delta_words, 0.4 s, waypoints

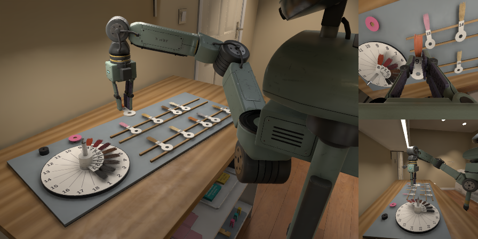R -177 371 836, 1 100 1, 83 -1 56, 18. Base. Camera 518, 1 45 89, 100 -3 0

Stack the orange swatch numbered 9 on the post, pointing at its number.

R left 96 down 1 near 134 cw 6 close 1 B500500500
